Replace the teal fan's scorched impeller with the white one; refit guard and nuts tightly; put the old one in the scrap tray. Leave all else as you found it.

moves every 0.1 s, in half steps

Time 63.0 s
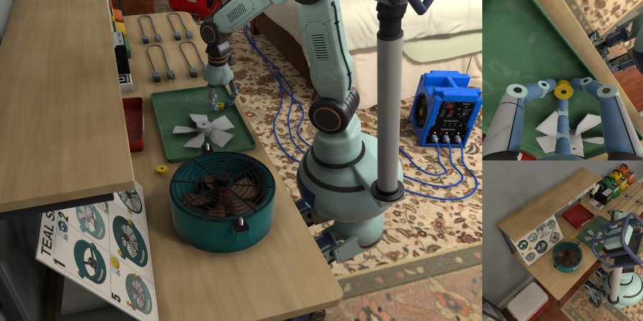C539 R486692562500600500556500417027t500479646i520512646m483511646e545579521

Rt500490500i508504500m490505500
Rt500492500i506503500m492504500
hold
Ri501500500m498501500
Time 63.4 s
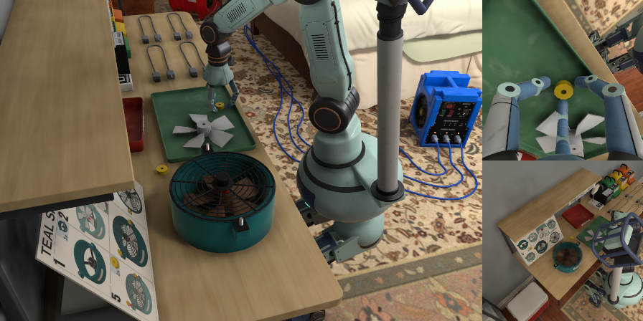C539 R486692562500600500556500417045t500469646i526516646m474516646e545579521

hold
hold
R500468500
R500434500500502500500
R499406498500506500500
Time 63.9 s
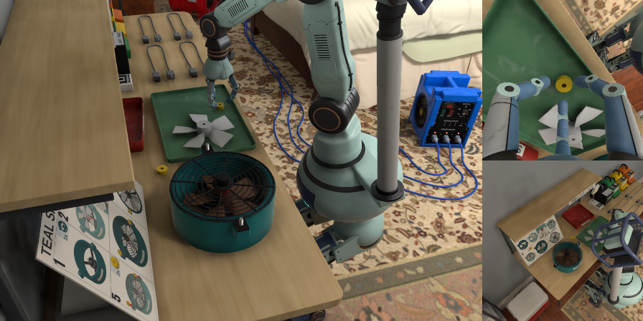C539 R486685562500600500555500417045t500469646i526515646m474516646e548578519

R499390494500510500500
R502384476500514500500
R504392451499518498500
R504422421499522498500
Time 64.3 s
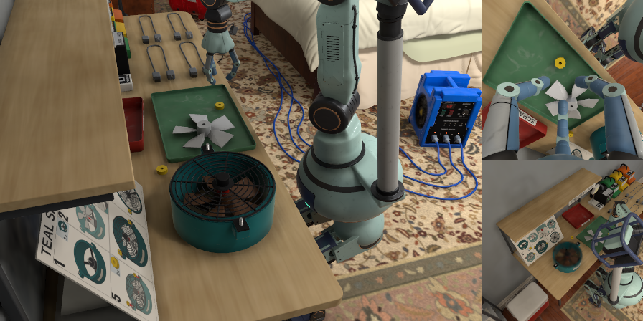C539 R487661556500600500547500412045t500469646i526515646m474516646e559577512

R506452392499524498500
R508478377500526500500
R506494373500528500500
R504500374497528499500
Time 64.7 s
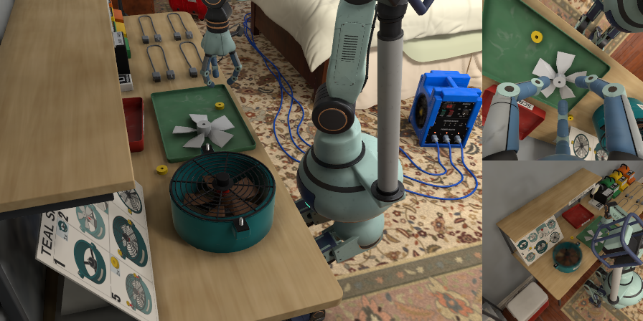C539 R488654535500600501531501405045t500469646i526515646m474516646e572576513

R505502371497528499500
R507502370497528499500
R507502370497528502500
R506502369497528502500
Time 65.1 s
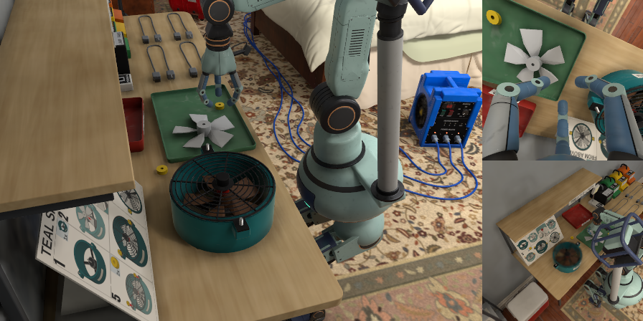C539 R489654504500600502508502400045t500469646i526515646m474516646e573575522

R508502372496528500500
R507502370497526499500
R508502372497522499500
R507502370496520500500
